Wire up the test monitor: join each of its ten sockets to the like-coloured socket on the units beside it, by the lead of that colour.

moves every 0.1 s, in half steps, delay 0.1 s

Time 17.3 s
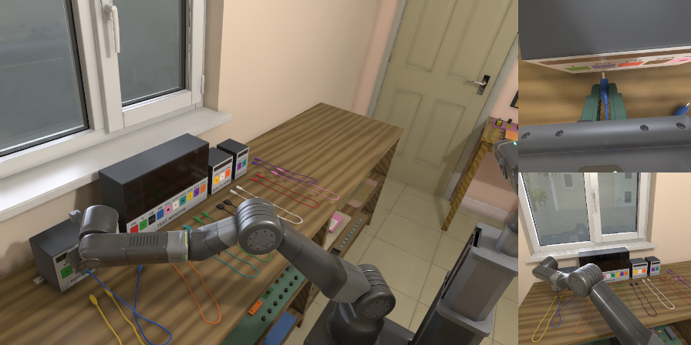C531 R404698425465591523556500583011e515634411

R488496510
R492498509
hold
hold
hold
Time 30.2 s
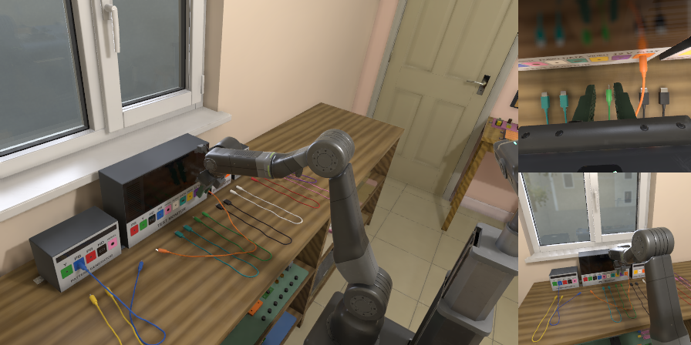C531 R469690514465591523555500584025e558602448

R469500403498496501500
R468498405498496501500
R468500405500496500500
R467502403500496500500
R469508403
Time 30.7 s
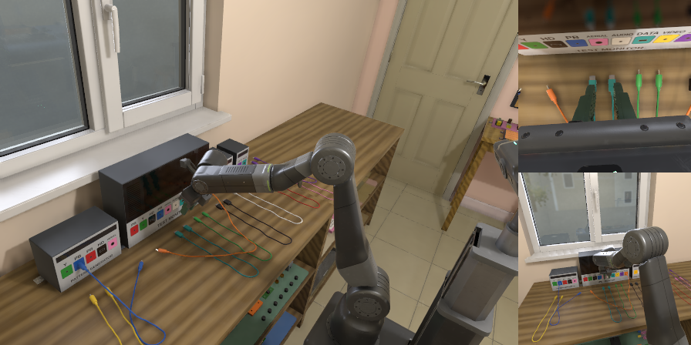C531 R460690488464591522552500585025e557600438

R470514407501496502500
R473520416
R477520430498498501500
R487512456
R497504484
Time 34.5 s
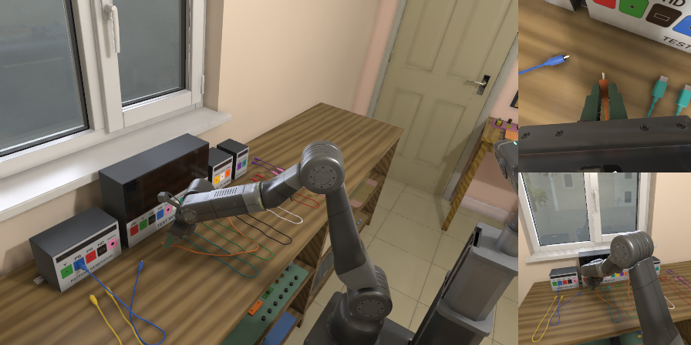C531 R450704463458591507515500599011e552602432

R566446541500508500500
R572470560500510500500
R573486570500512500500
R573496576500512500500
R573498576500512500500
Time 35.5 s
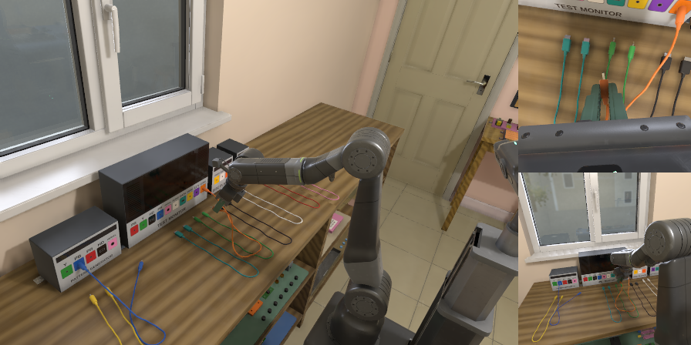C531 R487690497460591514535501594011e575594439

R541508596502512499500
R534508599500512500500
R527508598500512500500
R521510600502512499500
R518512601502512499500
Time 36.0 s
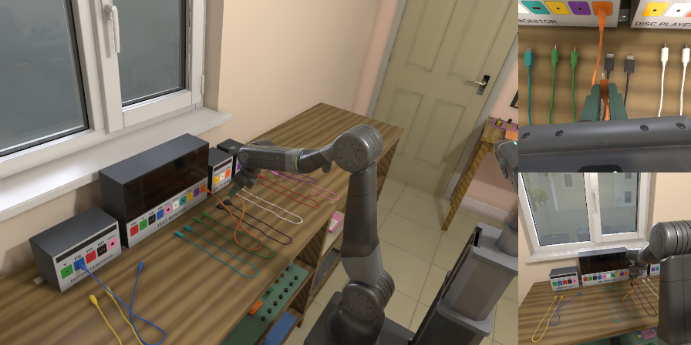C531 R497692524462591519546501589011e572596449

R518512601500512500500
R516510602500510500500
R507512600502508499500
R498514597502506499500
R484514578
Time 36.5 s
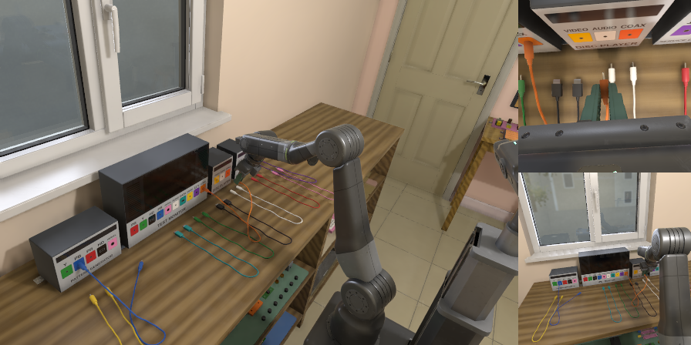C531 R501695549465591522554501584011e565604466

R474512554
R480506525
R493500506501502502500
hold
hold
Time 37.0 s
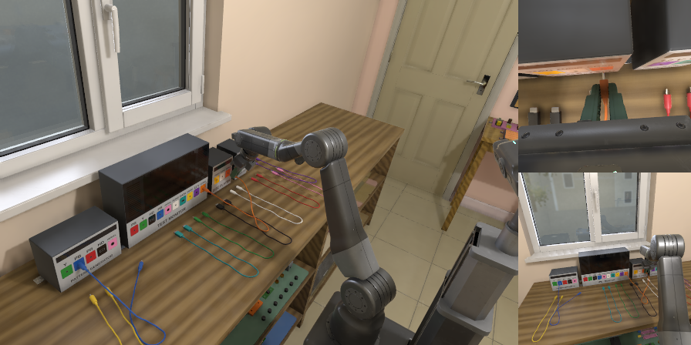C531 R497698565465591523556500583011e560612475

hold
hold
R499498496
R498498494
hold
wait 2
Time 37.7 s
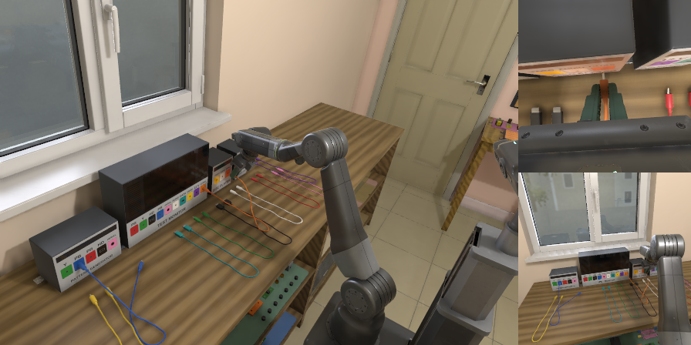C531 R496698564465591523556500583011e560611475

R496498501
R491498505
R488500508
R488500508
R491498505
hold
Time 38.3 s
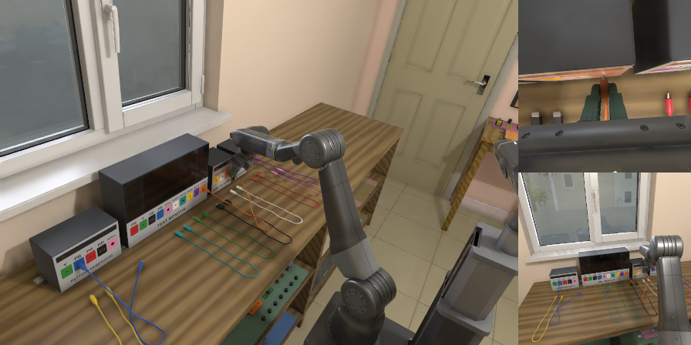C531 R494698566465591523556501583011e558613477

hold
R491498505
R486498508
R484498509502500501500
R486498508
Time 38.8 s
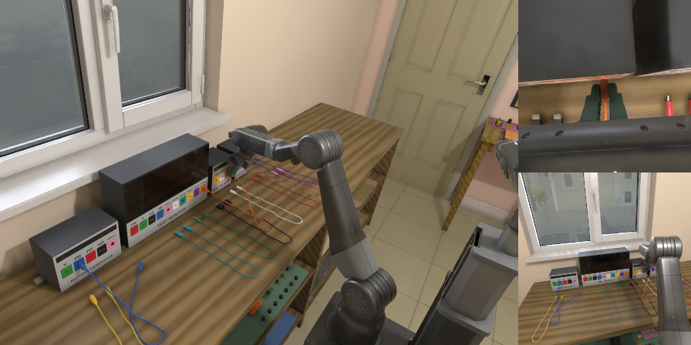C531 R493698566466591522556501583010e557614477

hold
hold
R486498508
R484498509
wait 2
R494498502
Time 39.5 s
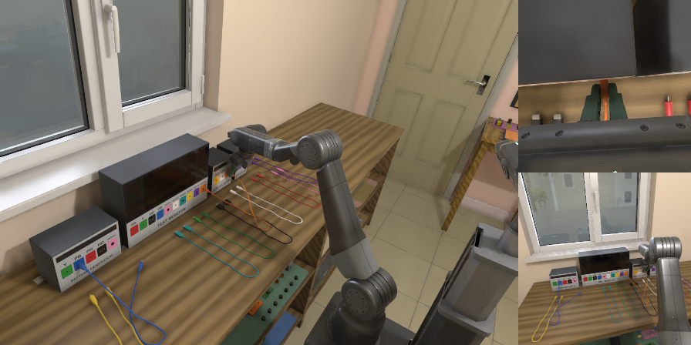C531 R493698567467592522556500583010e557615478

R503498497
R505498494
R505498494
hold
hold
R501496498500500500500
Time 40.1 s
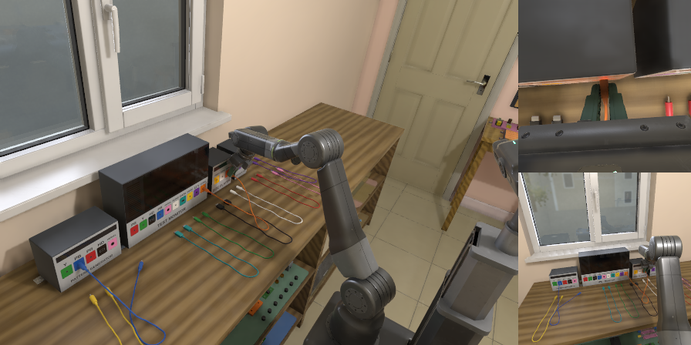C531 R493698567465591524556500583010e558613477

hold
hold
hold
R501498498
hold
hold
hold
R501498498500500500511
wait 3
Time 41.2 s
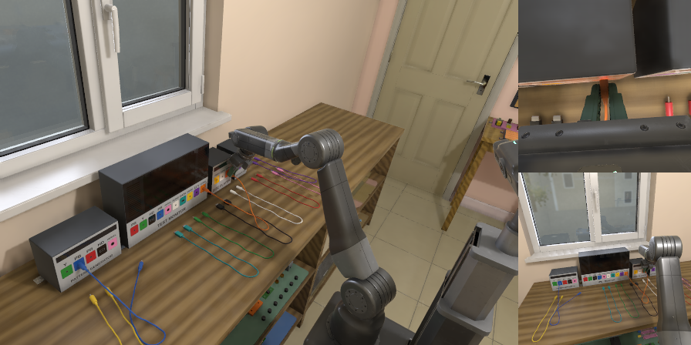C531 R493698567465591524556500583010e558613477

hold
hold
R506492498
R520474496
R539460497
R558466512500498500503
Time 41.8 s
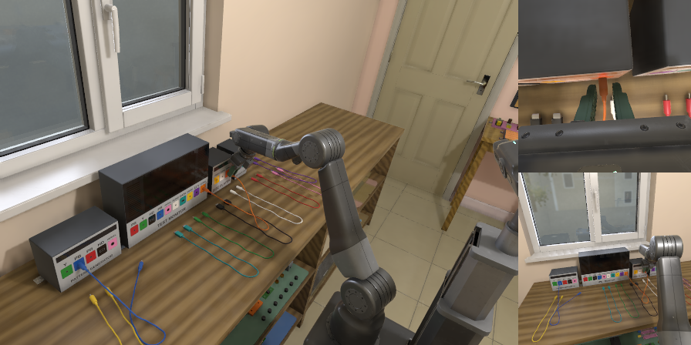C531 R495696566465591524556500583021e559612476

R570484531
R579502547
R581512553500498500500
R573514549
R558510539500498500500
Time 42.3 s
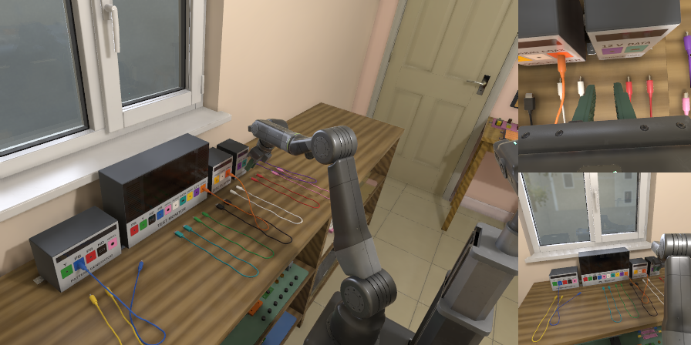C531 R512693574465591523555500583024e567611480

R531504520
hold
hold
hold
R510512493
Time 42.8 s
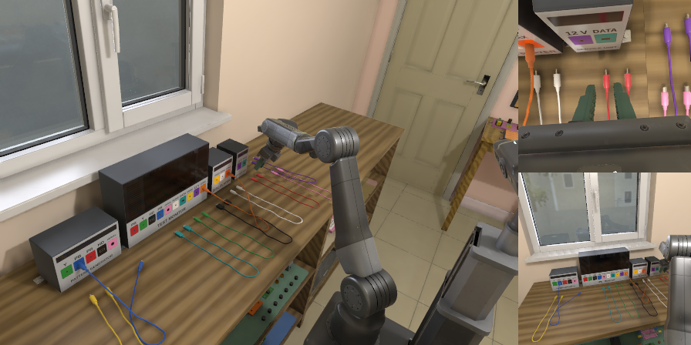C531 R521695581464591523554500584024e570612484

R517530489500502500500
R503552497500504500500
R484566509
R477562513
R482544510
